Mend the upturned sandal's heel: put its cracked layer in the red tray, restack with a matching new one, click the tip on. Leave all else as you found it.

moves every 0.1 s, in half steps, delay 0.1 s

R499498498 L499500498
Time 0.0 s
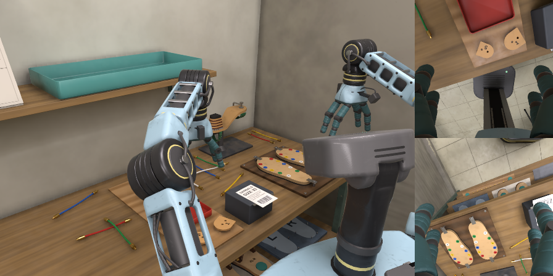C523 R601588483500600500408500462112t519434631i519566631m481566631r481434631e634566422 L491602452500600500593500538112t519566631i519434631m481434631r481566631e480568379

R499494498 L499496498
R499484498e498486501 L499484498e501486502
R499468496e499468502 L499468498e499470502
R499450496e498452501 L499450496e501454502
R501436496e491446504 L499436496e505448505
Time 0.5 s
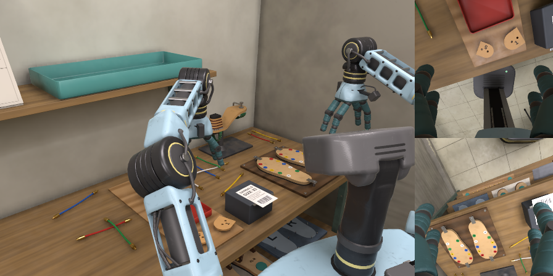C523 R601586484500600500408500462112t519434631i519566631m481566631r481434631e633564422 L491600452500600500593500538112t519566631i519434631m481434631r481566631e480566379

R499432498e489444503 L499432496e505448505
R499436498e493444504 L499438498e503448505
R499444498e497444503 L501444498e501446504
R501444498e499444502 L501444498e501446502
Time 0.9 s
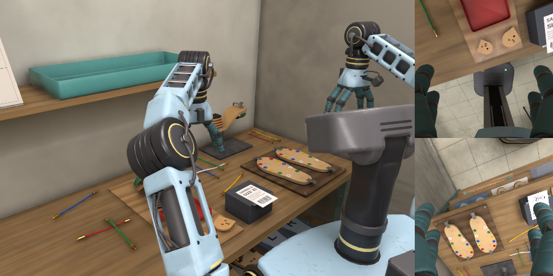C523 R601575483500600500408500462112t519434631i519566631m481566631r481434631e632553423 L491589452500600500593500538112t519566631i519434631m481434631r481566631e481555379

R501442496e498444501 L501442496e501444502
R501442496e498444501 L499442496e501446502
R499442496e497446503 L499444496e501446502
R499444498e497446503 L499446498e499448504
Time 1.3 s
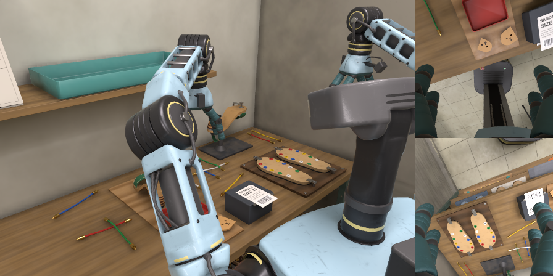C523 R601567483500600500408500462112t519434631i519566631m481566631r481434631e633546423 L491581452500600500593500538112t519566631i519434631m481434631r481566631e481548379

R499452498e504448501 L499454498e496446501
R499468498e506458502 L499468498e496458501
hold
hold
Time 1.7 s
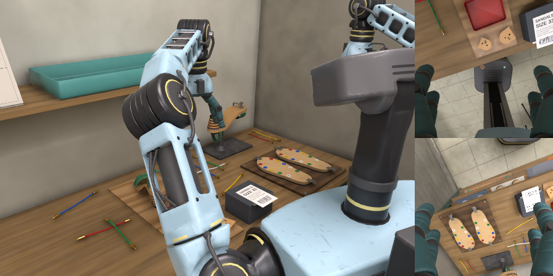C523 R601558484500600500408500462112t519434631i519566631m481566631r481434631e634536422 L491573452500600500593500538112t519566631i519434631m481434631r481566631e480538379

hold
hold
B500499501
B499497506
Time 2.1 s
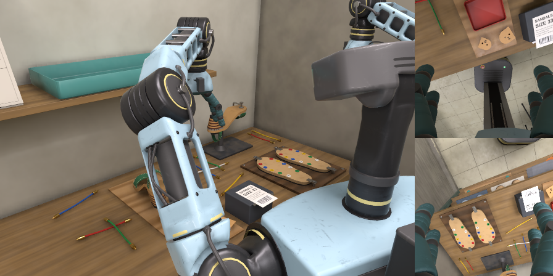C523 R601558484500600500408500462112t519434631i519566631m481566631r481434631e634536422 L491572452500600500593500538112t519566631i519434631m481434631r481566631e480538379

B498493512
R501498496 B498489519
B497485526
B496482532
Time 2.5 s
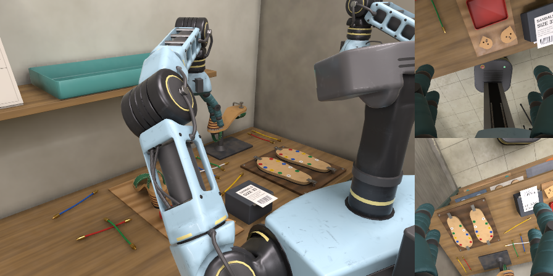C523 R599558485500600500409500459112t519434631i519566631m481566631r481434631e634536425 L490572450500600500591500541112t519566631i519434631m481434631r481566631e481538376

B495478538
B495475544
B495471551
B494468556
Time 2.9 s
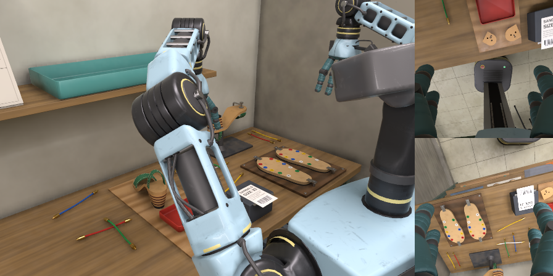C523 R592558490500600500415500448112t519434631i519566631m481566631r481434631e633536437 L488572442500600500585500552112t519566631i519434631m481434631r481566631e490538367

B493465561
B493463565
B493460570
B493458574
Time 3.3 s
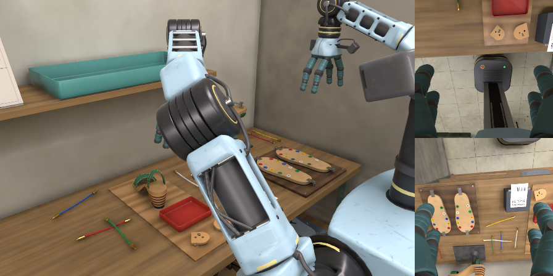C523 R580558496500600500425500433112t519434631i519566631m481566631r481434631e630536452 L487572430500600500575500566112t519566631i519434631m481434631r481566631e502538356

B493455578
B492454580
B492452583
B492451585
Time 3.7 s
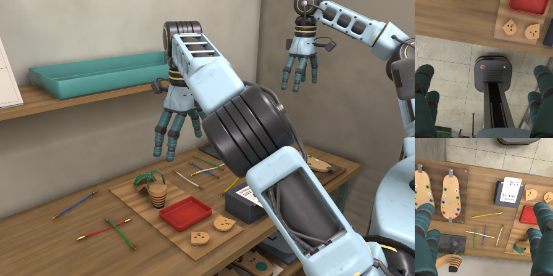C523 R566558501500600500440500420112t519434631i519566631m481566631r481434631e625536465 L487572418500600500560500580112t519566631i519434631m481434631r481566631e515538349

B492450587
B492450588
B492449589
B492449589
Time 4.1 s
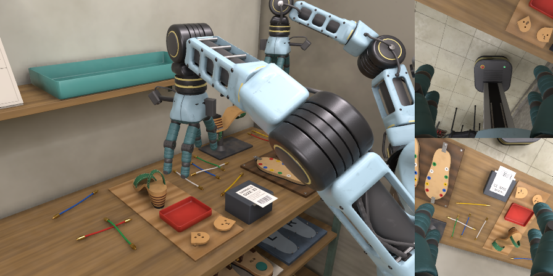C523 R545558502500600500465500406112t519434631i519566631m481566631r481434631e610536486 L493572400500600500535500593112t519566631i519434631m481434631r481566631e542538342

B492449589
B492449588
B492450586
B492452584
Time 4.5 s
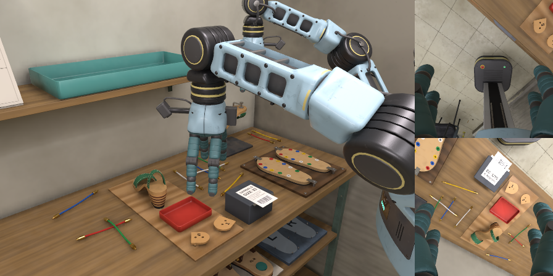C523 R527558498500600500490500401112t519434631i519566631m481566631r481434631e593536499 L502572386500600500510500599112t519566631i519434631m481434631r481566631e564538342

B493453582
B493455579
B493457576
B492459572
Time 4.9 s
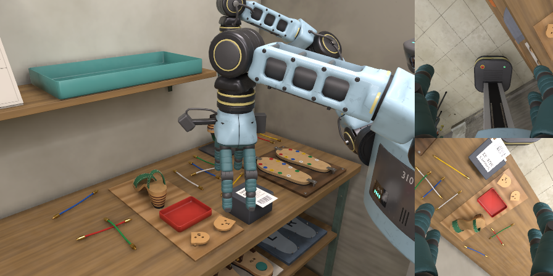C523 R513558491500600500510500401112t519434631i519566631m481566631r481434631e580536505 L512572377500600500490500599112t519566631i519434631m481434631r481566631e579538346

B493461568
B493464563
B494467558
B494470553
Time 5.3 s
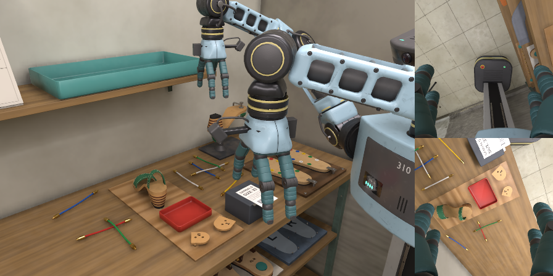C523 R500558481500600500532500405112t519434631i519566631m481566631r481434631e561536510 L524572370500600500468500595112t519566631i519434631m481434631r481566631e598538354

B495473548
B495476542
B496479535
B496483529
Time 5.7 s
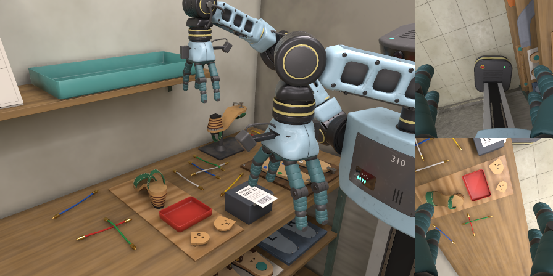C523 R494558474500600500543500410112t519434631i519566631m481566631r481434631e553536510 L531572367500600500457500590112t519566631i519434631m481434631r481566631e605538359

B497487522
B498491516
B499495509
hold
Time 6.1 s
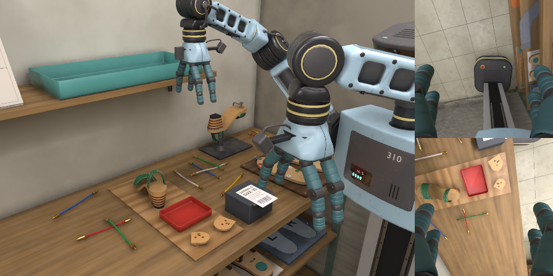C523 R490558471500600500550500413112t519434631i519566631m481566631r481434631e547536510 L536572366500600500450500587112t519566631i519434631m481434631r481566631e610538364

hold
hold
hold
R514514513t500503500i500497500m500497500r500503500
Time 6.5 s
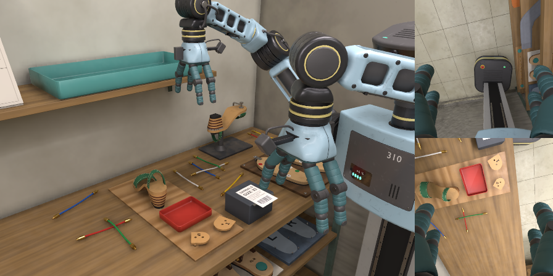C523 R490558470500600500550500413112t519434631i519566631m481566631r481434631e547536510 L536572365500600500450500587112t519566631i519434631m481434631r481566631e610538364

R526532526500498500500t500512500i500488500m500488500r500512500
R543556547
R559576565500496500500t500511500i500489500m500489500r500511500
R573594583500494500500t500511499i500490499m500490499r500510499
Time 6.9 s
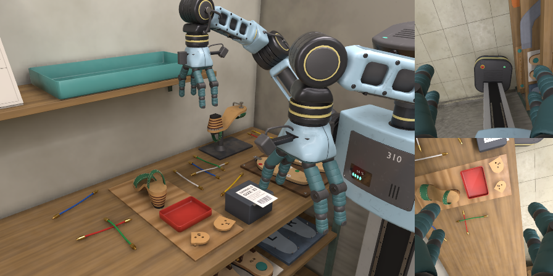C523 R493562473500600500550500414097t519444632i519557632m481557632r481443632e549537518 L536572365500600500450500587112t519566631i519434631m481434631r481566631e610538364

R582604594500492500500t500511500i500489500m500489500r500511500e556564633
R584608603500492500500t500511500i500489500m500489500r500511500e576564622
R586608609501492498500t500512500i500488500m500488500r500512500e598558607
R585604617t500511500i500489500m500489500r500511500e604570599
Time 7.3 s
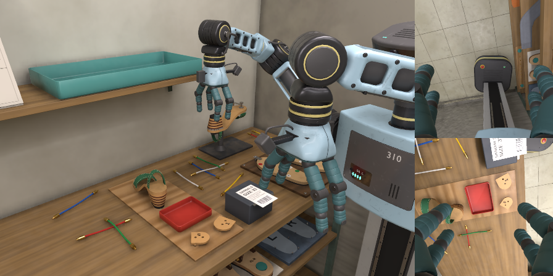C523 R506581490499600500554500416071t519457631i519544631m481544631r481456631e562549544 L536572366500600500450500587112t519566631i519434631m481434631r481566631e610538364

R583598622502492496500t500505500i500490500m500490500r500510500e614570584
R577592631501492498500t500504500i500495500m500495500r500505500
R571586639501492498500t500503499i500496499m500496499r500504499
R563578649501494498500t500513498i500483497m500483497r500517497e635554530
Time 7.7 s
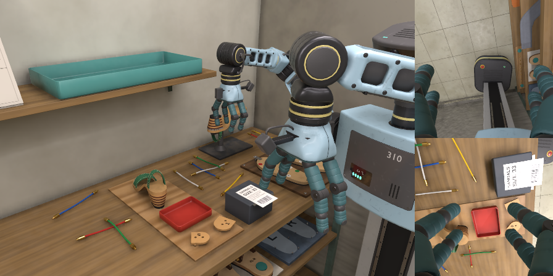C523 R519597510499600499557500418053t519466631i519535631m481535631r481465631e582560556 L536572365500600501450500587112t519566631i519434631m481434631r481566631e610538364

R554568658503494497500t500505499i500492499m500492499r500508499e622548515
R540556665503494497500t500498500i500502500m500502500r500498500
R527546670503494499500t500493501i500508501m500508501r500492501
R510534676503494499500
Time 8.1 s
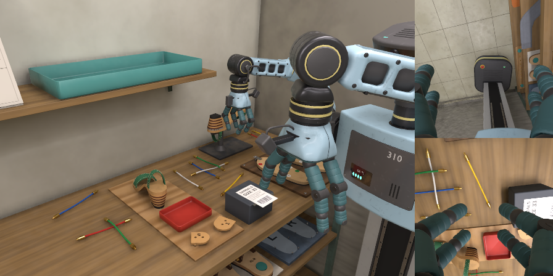C523 R526607532500600499560499420038t519472630i519526630m481526630r481474630e597566558 L536572365500600500450500587112t519566631i519434631m481434631r481566631e610538364

R495522680
R476508679504494500500
R459498676504494500500
R440486670504494500500
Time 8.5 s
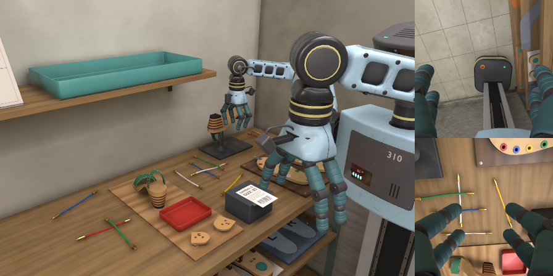C523 R525612560500600498563498422050t519467631i519533631m481533631r481467631e601569558 L536572365500600500450500587112t519566631i519434631m481434631r481566631e610538364

R428480663504496500500
R423474645506496502500
R423476624506496502500
R436496594
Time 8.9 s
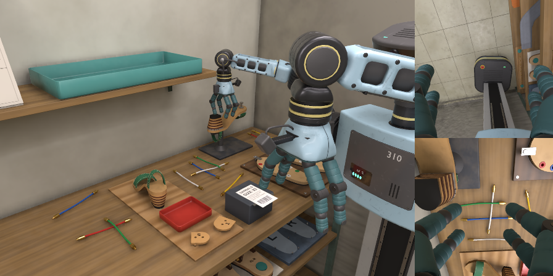C523 R514610586501600498566498425050t519467631i519533631m481533631r481467631e584569560 L536572366500600500450500587112t519566631i519434631m481434631r481566631e610538364

R453518569504498502500
R473524543
hold
hold
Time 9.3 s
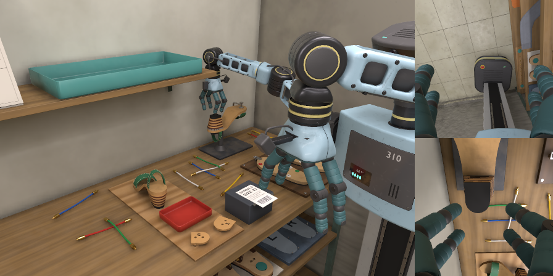C523 R503611599500600499568499426050t519467631i519533631m481533631r481467631e565572557 L536572365500600500450500587112t519566631i519434631m481434631r481566631e610538364

R505498504
hold
hold
hold
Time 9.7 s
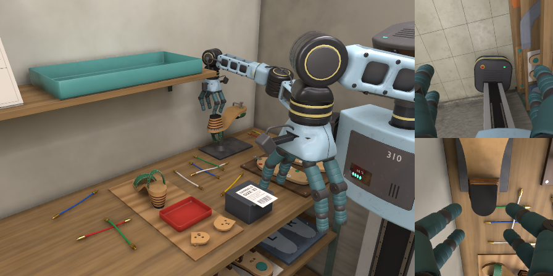C523 R503612600500600500567500426050t519467631i519533631m481533631r481467631e565572557 L536572365500600500450500587112t519566631i519434631m481434631r481566631e610538364

hold
R507496499
R507496499
hold
hold
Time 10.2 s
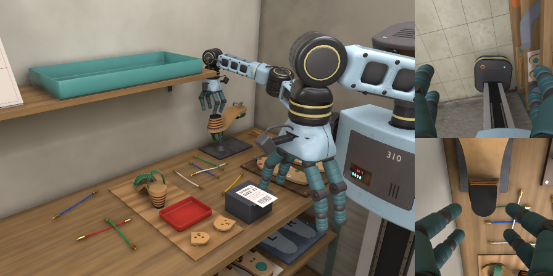C523 R504611600500600500567500426050t519467631i519533631m481533631r481467631e566572557 L536572365500600500450500587112t519566631i519434631m481434631r481566631e610538364

hold
R503518499
R503534499
R503546499
R503542499500502500500
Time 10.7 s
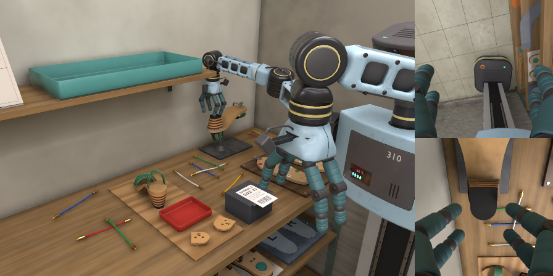C523 R504615600500600500567500426050t519467631i519533631m481533631r481467631e566572558 L536572365500600500450500587112t519566631i519434631m481434631r481566631e610538364

R503530499
hold
hold
hold
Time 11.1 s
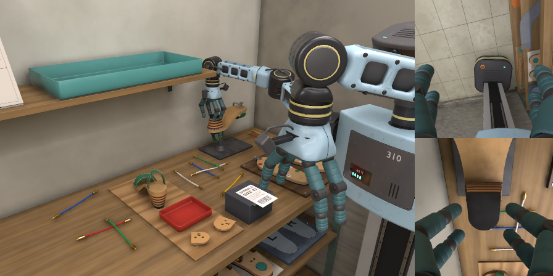C523 R504620600500600500567500425050t519467631i519533631m481533631r481467631e567574558 L536572365500600500450500587112t519566631i519434631m481434631r481566631e610538364

hold
Rt500512500i500488500m500488500r500512500
hold
Rt500512500i500488500m500488500r500512500
R503498497t500503500i500498500m500498500r500502500
Rt500516494i500475490m500477490r500523490
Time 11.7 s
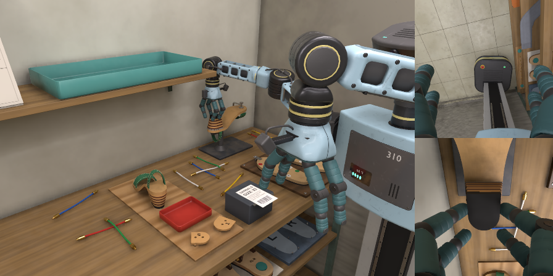C523 R504620600500600500567500425033t519476631i519525631m481523631r481477631e567574558 L536572365500600500450500587112t519566631i519434631m481434631r481566631e610538364

Rt500532483i500454470m500457471r500543471
Rt500542471i500445450m500450453r500550453
Rt500540473i500446452m500465466r500535466
R503494497t500543472i500444449m500464466r500536466
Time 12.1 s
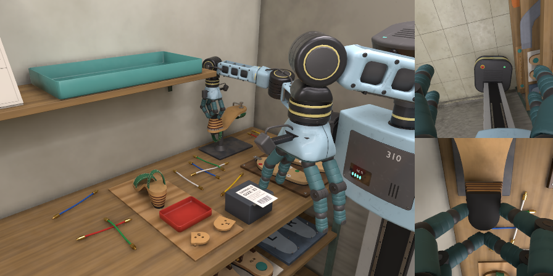C523 R504620600500600500567500425029t519478630i519523631m481505624r481495624e568574558 L536572366500600500450500587112t519566631i519434631m481434631r481566631e610538364

R503490497
R503486497
R503482497
R505480498
R505486498
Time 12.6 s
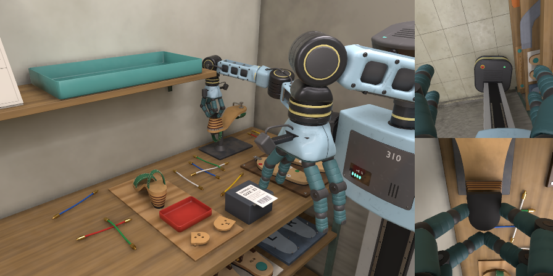C523 R504618600500600500567500425028t519479630i519523631m481504624r481496624e567573558 L536572365500600500450500587112t519566631i519434631m481434631r481566631e610538364

hold
R502496501
hold
hold
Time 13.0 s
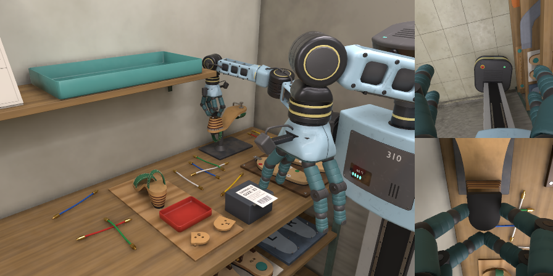C523 R504617600500600500567500425028t519479630i519523631m481504624r481496624e567573558 L536572366500600500450500587112t519566631i519434631m481434631r481566631e610538364

hold
R503500499
R504504502
R504508502
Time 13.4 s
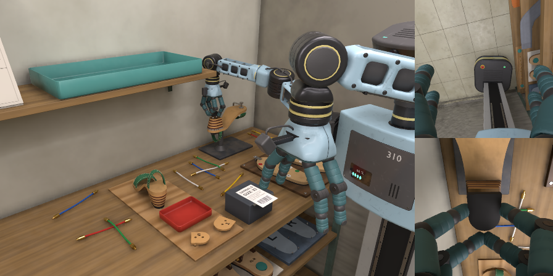C523 R504617600500600500567500425028t519479630i519523631m481504624r481496624e567573558 L536572365500600500450500587112t519566631i519434631m481434631r481566631e610538364

R504512500
R503510497
R503506497t500534482i500451465m500470475r500530475
Rt500513496i500480493m500488493r500512493
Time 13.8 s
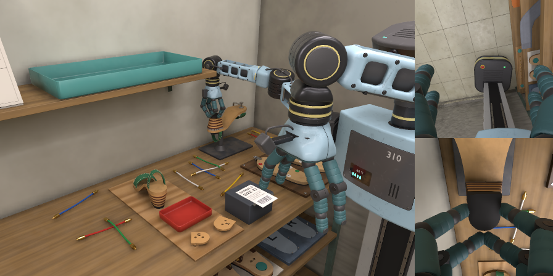C523 R504619600500600500567500425028t519478630i519523631m481505624r481495624e567573558 L536572365500600500450500587112t519566631i519434631m481434631r481566631e610538364

Rt500499500i500501500m500501500r500499500
Rt500497500i500503500m500503500r500497500
Rt500495500i500505500m500504500r500496500
Rt500482501i500517500m500524505r500476505
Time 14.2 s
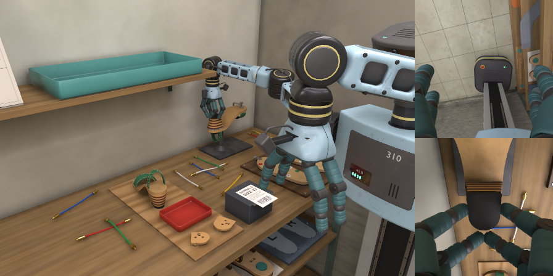C523 R504619600500600500567500425034t519475630i519526631m481507625r481493625e567573558 L536572365500600500450500587112t519566631i519434631m481434631r481566631e610538364

R503498499t500478501i500518500m500529506r500471506
Rt500487501i500512500m500528505r500472505
Rt500497500m500518502r500482502
hold
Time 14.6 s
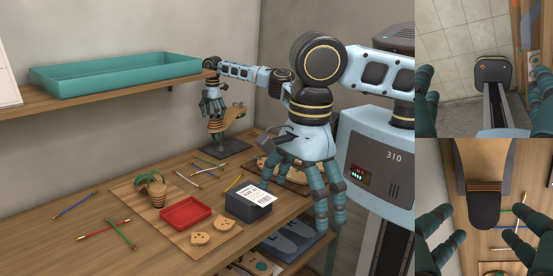C523 R504619600500600500567500425068t519457631i519541631m481536631r481464631e567574558 L536572365500600500450500587112t519566631i519434631m481434631r481566631e610538364

Rm500505500r500495500
hold
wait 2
R504500500
R507514503
